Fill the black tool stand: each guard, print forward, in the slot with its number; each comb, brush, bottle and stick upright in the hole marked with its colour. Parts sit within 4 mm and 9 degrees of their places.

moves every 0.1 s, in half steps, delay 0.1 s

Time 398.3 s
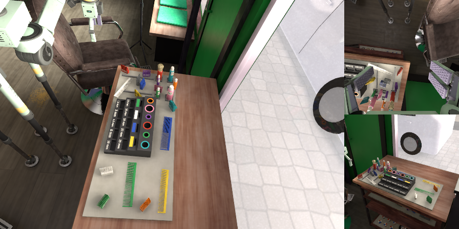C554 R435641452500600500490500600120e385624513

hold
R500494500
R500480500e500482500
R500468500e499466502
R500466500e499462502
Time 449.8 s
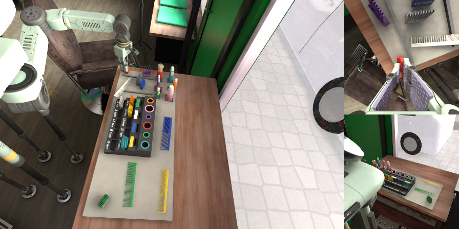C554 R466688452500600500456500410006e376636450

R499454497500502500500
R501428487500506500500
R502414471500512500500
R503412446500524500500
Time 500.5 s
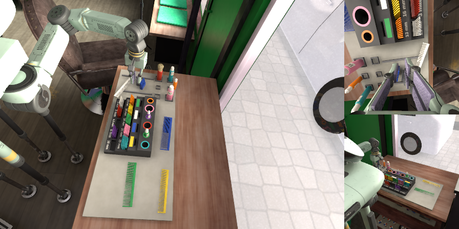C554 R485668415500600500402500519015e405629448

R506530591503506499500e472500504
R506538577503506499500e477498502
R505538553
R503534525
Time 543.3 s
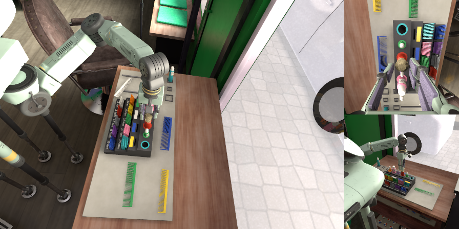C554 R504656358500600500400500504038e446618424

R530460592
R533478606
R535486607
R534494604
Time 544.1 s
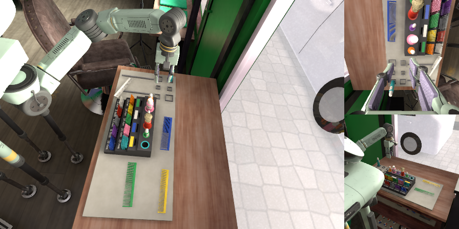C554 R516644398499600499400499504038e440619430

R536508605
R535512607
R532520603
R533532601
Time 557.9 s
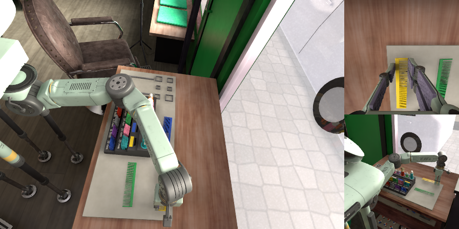C554 R522683280500600496400500503029e479632360

R484402544463464498500
R481406552458456495500e473480634
R480406558456452491500e466500641
R482410562455450488500
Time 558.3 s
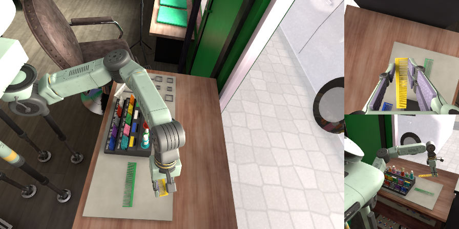C554 R518662290509595471403501475029e474624383

R483408565456450484500
R482408562459450479500
R482410562462450474500e430496600
R486412564464450470500e436506583
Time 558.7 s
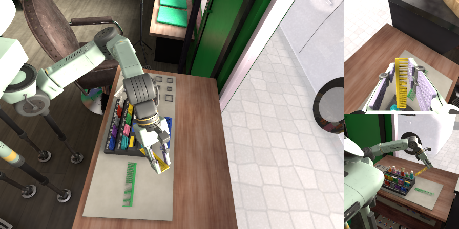C554 R514642304537579451420501440029e461622411

R491408567466448467500e429492571
R488408568468448464500e436490557
R488406568472448459500e449496544
R491408570475448454500e454488532
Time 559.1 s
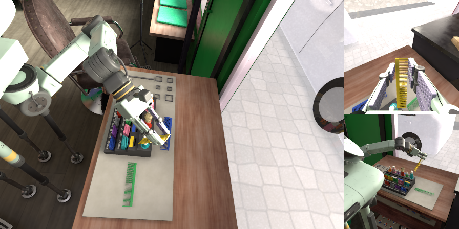C554 R511623318573553456448501415029e446621426

R492410568480450450500e477492514
R490412569484450447500e492492502
R493422564487452449500e509494489
R495446549493462462500e510490488
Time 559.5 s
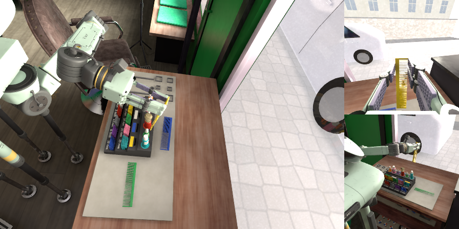C554 R509604333597516482481501402029e440620430

R495474530496476476500
R498490515499486487500
R500498504500496496500
hold
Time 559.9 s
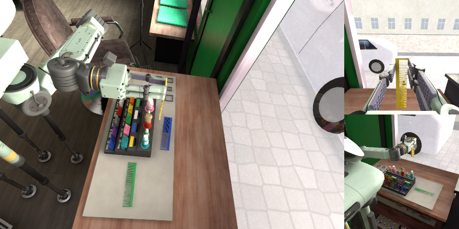C554 R508598338600500496496499400029e441618429

hold
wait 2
R502502501
hold
R503500499
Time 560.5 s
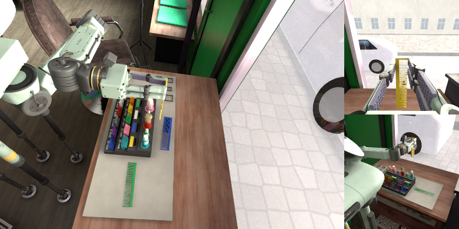C554 R508598339600500496496500400029e441619429

hold
R500500500
hold
B496500500
B483498500
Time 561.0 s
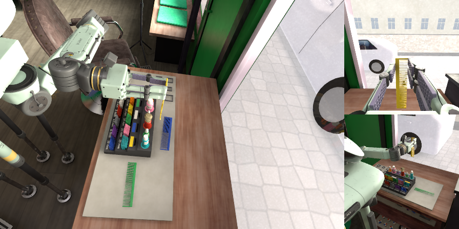C554 R508598339600500496496500400029e440619429

B468496500
B457495500
B456496500
B465497500
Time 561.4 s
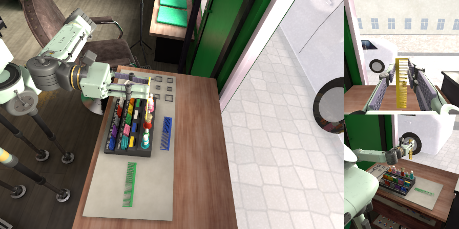C554 R492598338600500496496500400029e425619428

B481498500
hold
hold
hold
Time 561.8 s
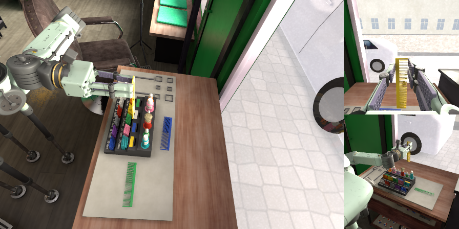C554 R487598337600500496496500400029e419619428

hold
hold
hold
hold
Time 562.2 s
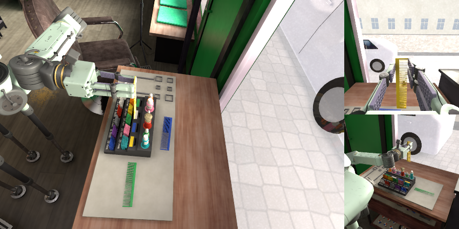C554 R487598337600500496496500400029e420619428

R500500500
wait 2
R500502500
R500508500e500508500
R500518500e500518500
R500530500e500530500
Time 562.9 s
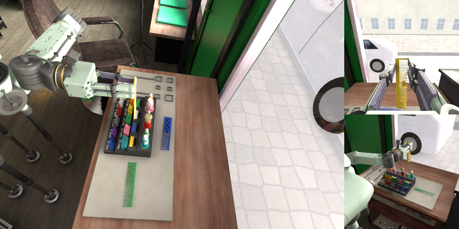C554 R487599337600500496496500400029e420619428

R500540500e500540500
R500550500e500546500
R500554500e502548501
R500546500e502542501
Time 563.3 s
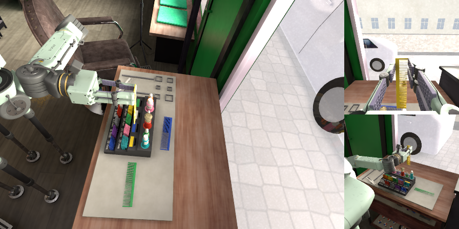C554 R487608337600500496496500400029e420627428

R500536500e500538500
R500538500e498540499
R500540500e498542499
R500546500e500546500
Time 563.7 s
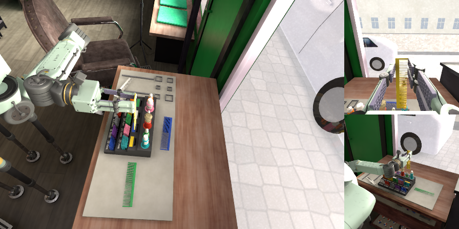C554 R487617337600500496496500400029e420636428

R500546500e500544500
R500544500e500542500
R500540500e500540500
R500538500e500540500
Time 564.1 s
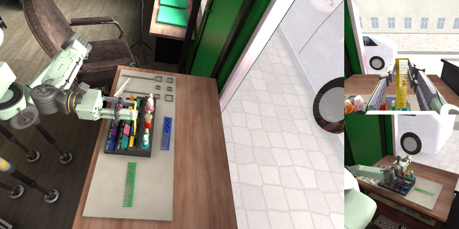C554 R487627337600500496496500400029e420646428

R500540500e500542500
R500544500e500544500
R500542500e500542500
R500542500e500542500
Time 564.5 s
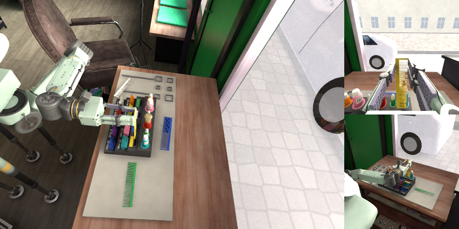C554 R487635337600500496496500400029e420655428

R500538500e500540500
R500532500e499536497
R498520499e499528497
R500508500
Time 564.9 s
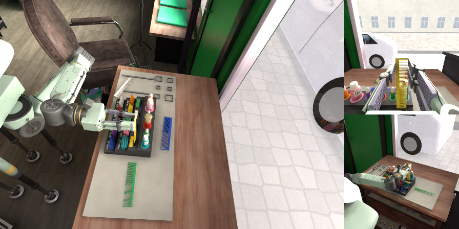C554 R487643337600500496496500400029e420663428

R500502500
hold
hold
hold
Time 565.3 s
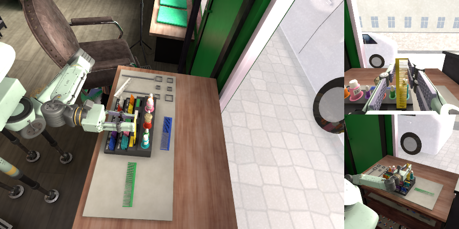C554 R487644337600500496496500400029e420665428

hold
R500506500
R502510501
R502512501
R500512500
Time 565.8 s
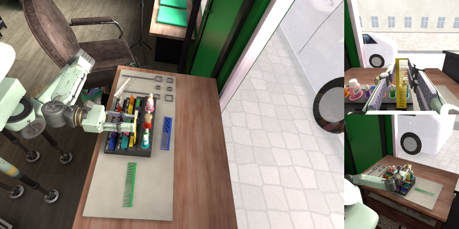C554 R487646337600500496496500400029e420665428

R500512500
R500510500
R500510500
R500512500
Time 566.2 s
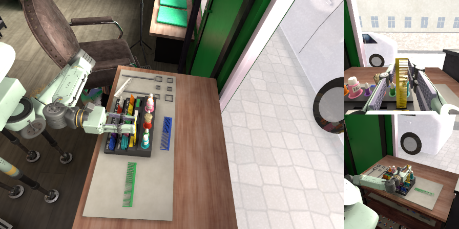C554 R488648337600500496496500400029e420666428

R500512500
R500510500
R500510500
R500510500
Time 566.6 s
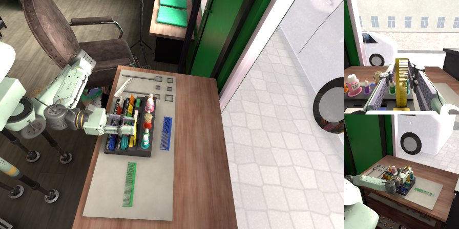C554 R487650337600500496496500400029e420667428

R500510500
R500512500
R500512500
R500510500
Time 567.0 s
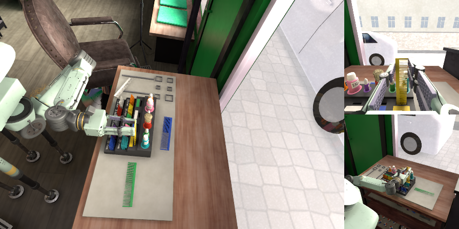C554 R487652337600500496496500400029e421668429

R500510500
R500510500
R500510500
R500512500
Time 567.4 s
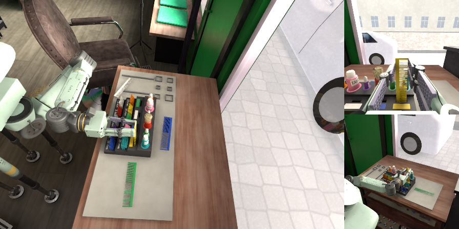C554 R487655337600500496496500400029e421669429

R500512500
R500510500
R500510500
hold
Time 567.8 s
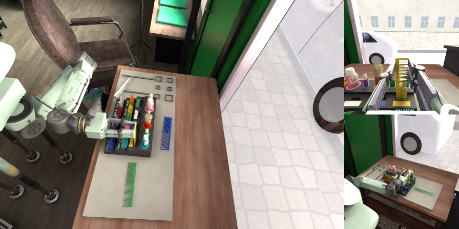C554 R487657337600500496496500400029e421670429

hold
hold
R500502500500500500510
R500500500500500500508
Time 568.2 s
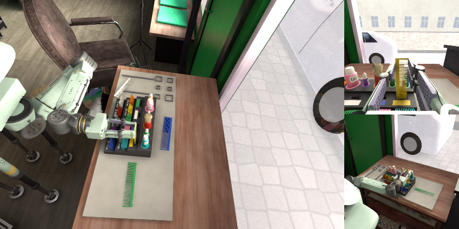C554 R487658337600500496496500400029e421670429

R500500500
hold
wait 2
R500498500
R500486500e497480498
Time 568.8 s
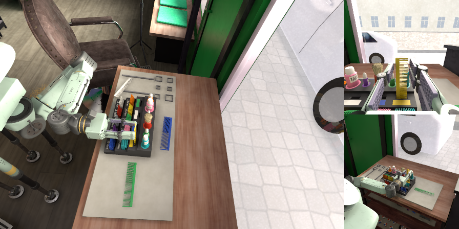C554 R487658337600500496496500400038e421670429

R500468500e497462498
R500454500e498452499
R500448500e501452498
R500446500e499450497
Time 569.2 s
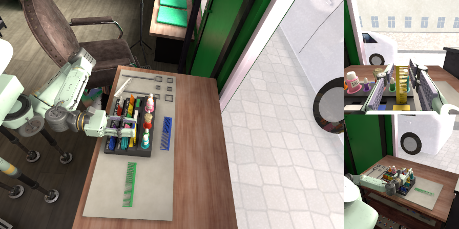C554 R487652337600500496496500400038e421664429

R500450500e499452497
R500462500e500456500
R500480500e502470501
Re500486500
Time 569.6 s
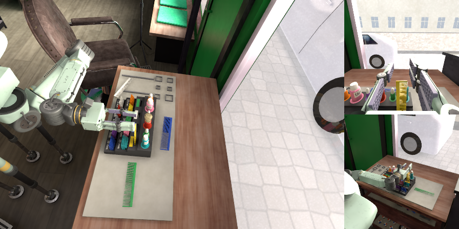C554 R487641337600500496496500400038e421654429

R500500500
hold
hold
hold
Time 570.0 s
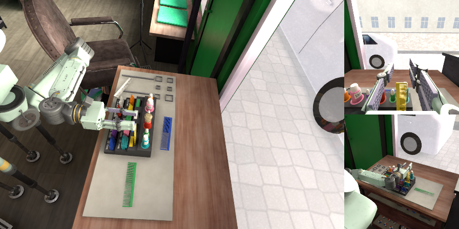C554 R488640337600500496496500400038e421652429

R498500518502494508500
R496502540500486519500
R492510566498476529500
R489522585497470538500
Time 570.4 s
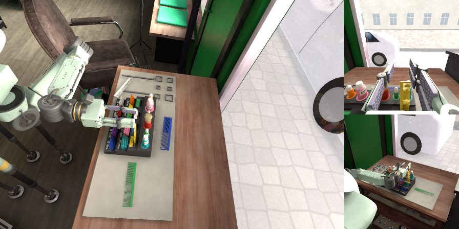C554 R487640341600506501501500400038e419651430

R488532599495466546500
R487538603491464549500
R487540607488462549500e460484515
R486540605486462545500e450476516
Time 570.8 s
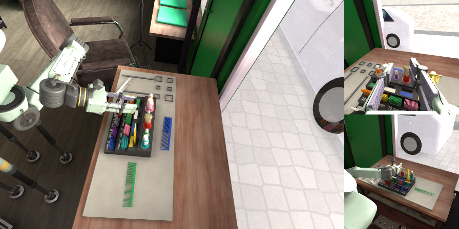C554 R484647361590537522524500403038e414650433

R485540604483462546500e443472516
R485540599480464544500e449478513
R487542600476464542500e463496514
R487542600474464541500e469504516
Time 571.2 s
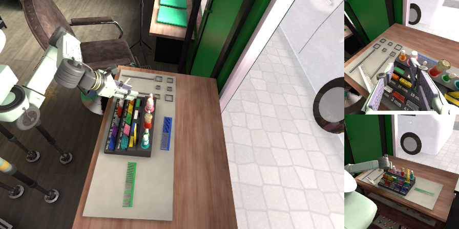C554 R481655383564567537549500413038e403645436

R488544599471464539500e470506514
R486542597470464536500e462494512
R485542595468464532500e468502513
R485542599465464530500e472504511
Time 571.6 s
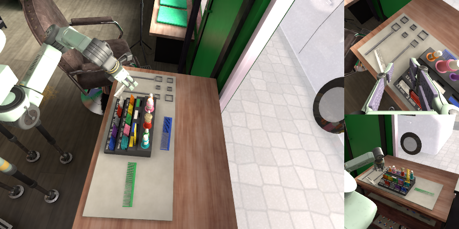C554 R478665404533589533570500429038e396646439

R487544596464466527500e476510511
R488544591463466524500e488518511
R488548582466468521500e490520512
R490554572471474517500e489516510
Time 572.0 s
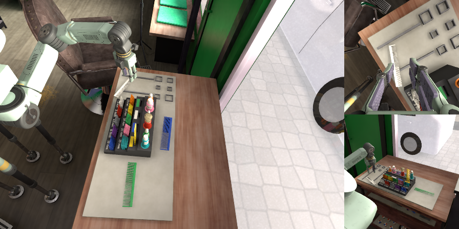C554 R475674425507599511586500450038e391649442

R493548545482482510500
R496536521491492504500
R500520507
hold
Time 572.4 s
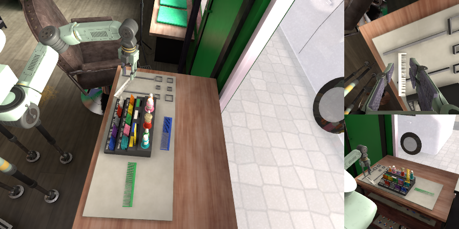C554 R473684435498600495593500462038e390653444

R501500498
hold
hold
hold
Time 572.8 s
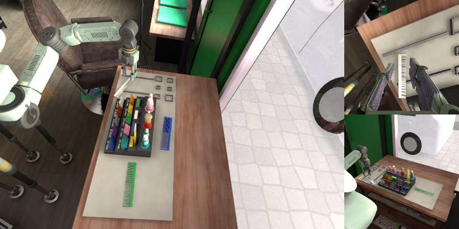C554 R474685436498600495593500462038e390653444

R498498499
hold
hold
hold
R502512501
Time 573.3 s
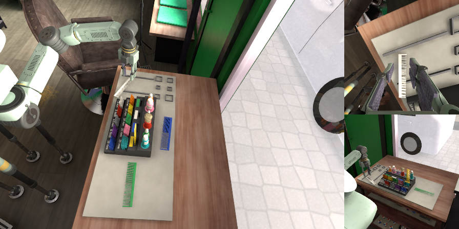C554 R473685436498600495593500462038e389653444

R503524499
R503532499
R502532501
R502528501
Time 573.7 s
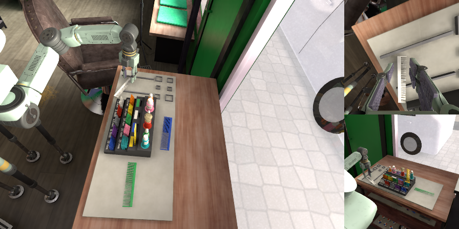C554 R474690435498600496593500462038e389655445

R500520500
R500510500
hold
hold
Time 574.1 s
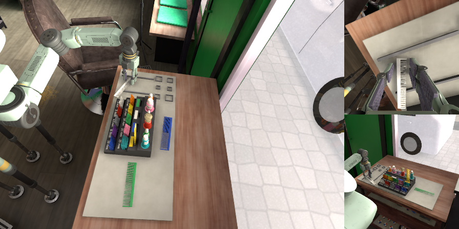C554 R474693435498600496593500462038e389657446

R500504500500498500479
hold
hold
hold
hold
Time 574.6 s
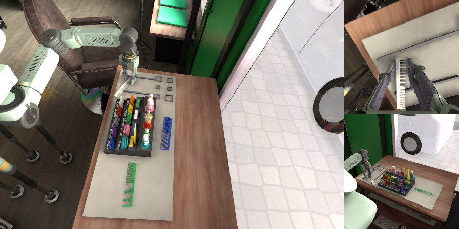C554 R474693435499600496593499463027e388657446

hold
hold
R496504502501500503492
hold
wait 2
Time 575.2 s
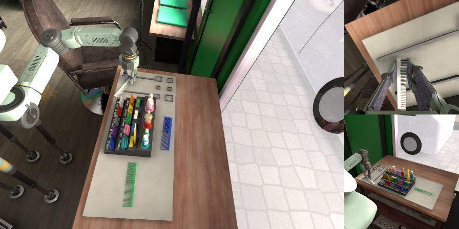C554 R474693435499600496593499462024e388657446

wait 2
R499486502
R499464497502502501500
R503438483510510495500
R507422467521518489500
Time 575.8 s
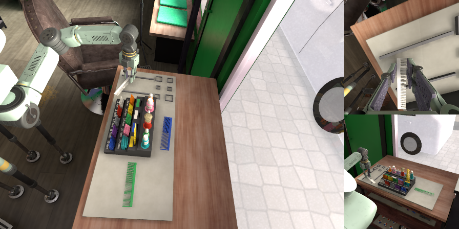C554 R474686434500600499592500460024e389653444

R512420446532530482500e506462483
R516426432540538478500e512482489
R518432426542542470500e507488493
R521430421543544466500e506492494
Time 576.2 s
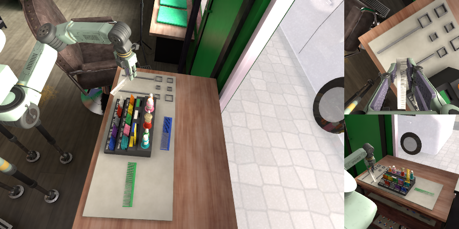C554 R477672423515597521581500441024e390648442

R519432420539544461500e499492497
R520434418535544459500e491492499
R519432420531544454500
R520432418528544452500
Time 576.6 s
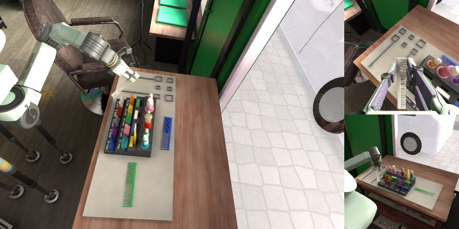C554 R481657406551578536557501418024e390645441

R521434421526544448500
R520436423522544446500
R518436422517542442500
R518438422513542442500
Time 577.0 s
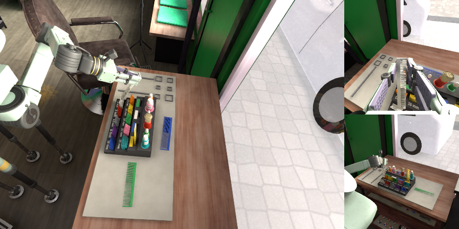C554 R486642389586545526529501404024e387648442

R517442428507540443500
R514448436504536448500
R509460451501526461500
R509476468500518474500
